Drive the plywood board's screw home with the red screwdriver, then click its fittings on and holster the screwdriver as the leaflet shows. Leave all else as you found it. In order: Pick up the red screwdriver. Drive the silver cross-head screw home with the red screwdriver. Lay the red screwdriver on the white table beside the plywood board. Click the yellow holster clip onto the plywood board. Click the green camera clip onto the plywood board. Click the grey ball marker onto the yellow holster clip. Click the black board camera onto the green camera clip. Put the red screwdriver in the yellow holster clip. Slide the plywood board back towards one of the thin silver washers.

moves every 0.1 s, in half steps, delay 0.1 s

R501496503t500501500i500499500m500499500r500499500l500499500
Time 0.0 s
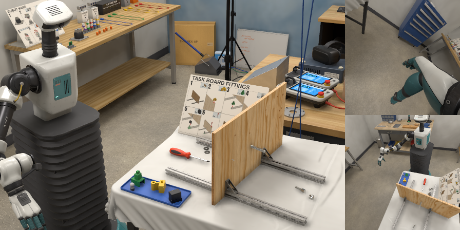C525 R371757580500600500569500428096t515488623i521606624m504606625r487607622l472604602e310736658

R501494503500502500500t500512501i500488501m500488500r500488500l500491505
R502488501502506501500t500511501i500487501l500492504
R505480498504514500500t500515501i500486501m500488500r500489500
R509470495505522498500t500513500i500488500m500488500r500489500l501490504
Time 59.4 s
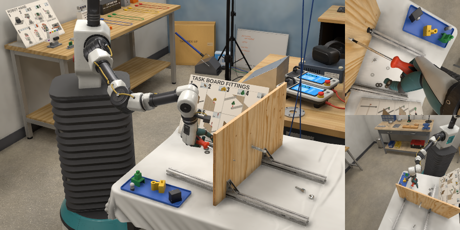C525 R521737684557563553448577463000t553518620i518528598m506534568r490535562l477537555e440700715

R501488503520506485500r501502493l502501500
R501488503520506485500r502502493l503501498
R501488503522506486500
R502490501520506485500r501504497l502500498
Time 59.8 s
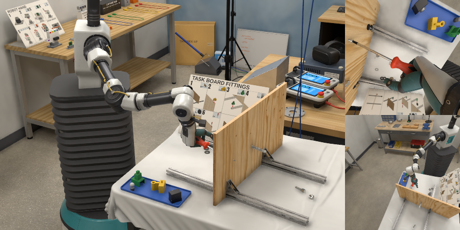C525 R522736685565550557455586475000t553518620i518527595m505534568r490534561l477537556e435697711

R500490500520506485500l502501497
R500490500520506485500i500500499r501504498l503501496
R500490500522508486500i500499498l503502496
R500490500522506486500r501503496
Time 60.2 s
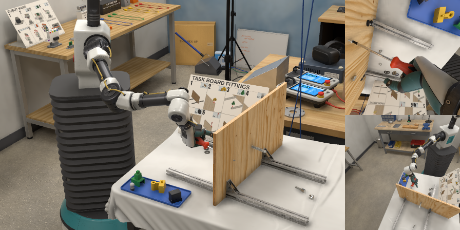C525 R522734685571539559462591486000t553518620i518527595m506534568r490535562l478537555e431694709

R498490499520506485500i500500499r501503494l502503498
R498490499520506485500
R498490499520508485500
R499490497522508486500
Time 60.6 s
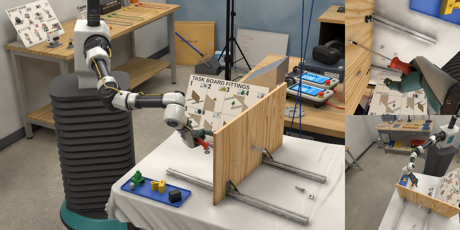C525 R523731685577523560472596500000t553518620i518527593m506534568r491535562l478537553e428692707

R499490497522506486500
R498490499520506485500
R498490499517506484500
R496490498510504483500
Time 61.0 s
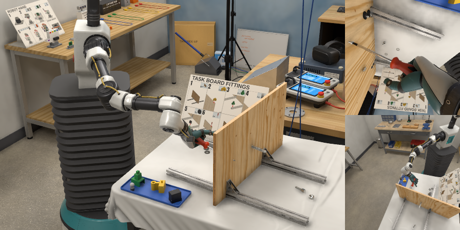C525 R524729684581508558481597513000t553518620i518527593m506534568r491535562l478537553e427691707

hold
R497494501
R498496504503500499500r499503496l500500502
Rl500501503
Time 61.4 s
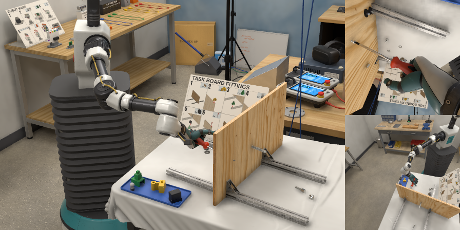C525 R524728684582499557489598517000t553518620i518527594m506534568r491535562l478537553e424689706

Rr498503495l499501504
hold
Rr500502494l501502500
Rr501503494l503501497
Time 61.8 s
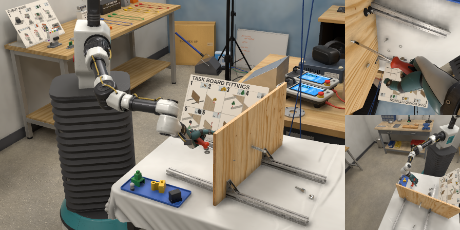C525 R524727684582499557489598518000t553518620i518527594m506534568r489535562l477538557e424689705

hold
Rr501504497l502500497
Rl503500497
Rr501504498l503500496
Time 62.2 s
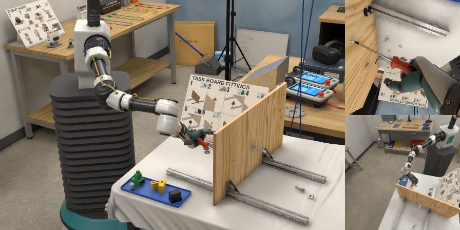C525 R524727684582499557489598518000t553518620i518527594m506534568r490534561l478538555e424689705

hold
Rr501504497l502501496
R497498501r500503496l501502497
hold
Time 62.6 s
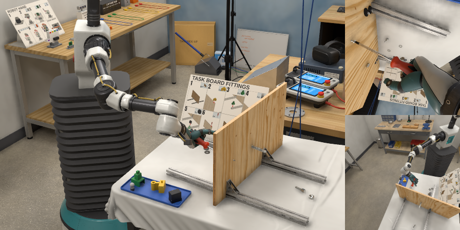C525 R524727684582499557489598518000t553518620i518527594m506534568r491535562l479537554e424689705

hold
hold
hold
R498502504485494508500
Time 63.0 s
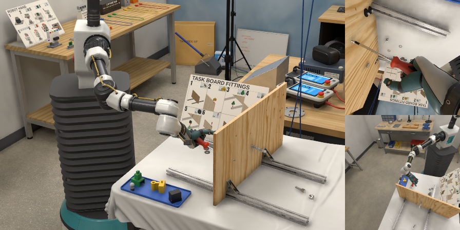C525 R524727684582499557489598518000t553518620i518527594m506534568r491534561l478537554e424689706

R497508505468488520500
R496516505451484534500
R494522504441482545500
R491524500435480549500
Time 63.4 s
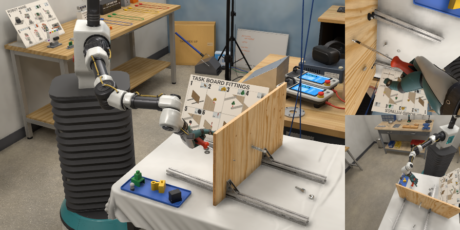C525 R523729684580512559481598505000t553518620i518527594m506534567r491534561l478537554e425690706

R490522498437480550500
R489522495437482550500r499504498l501501501
R487518494437482548500l500502503
R486518491438482546500l500502503
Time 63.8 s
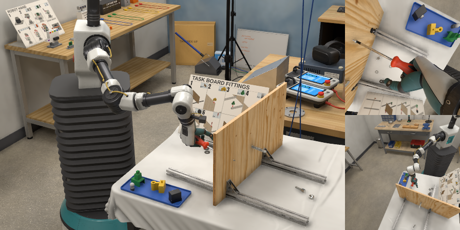C525 R520737683559562552452579460000t553518620i518528594m506534567r491534561l478537554e435699712

R485514489440482547500r500504498l500503502
R484512488440482547500l501502500
R485508486442482548500r501503495l502502497
R484506483438482550500
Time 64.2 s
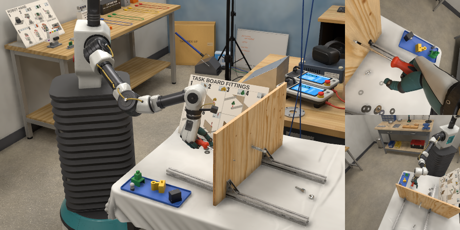C525 R517741680533591526440541431000t553518620i518528594m506535569r490535563l477539557e448709724

R483502481435482553500
R480498477430480555500r500503495l502499497
R479492474425478560500l502498497
R480488473422478562500l502498496
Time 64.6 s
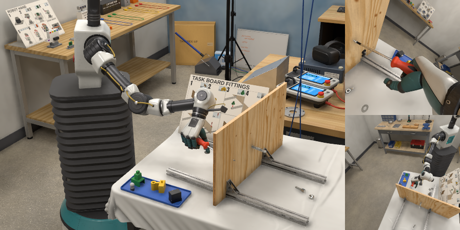C525 R512743674500599488444490418000t553518620i518528594m506534568r491534562l478538555e456716737

R482482474421478564500
R485476475419478563500m500503498l501501498
R487472476419476563500r500504498l501503500
R491472482424478561500
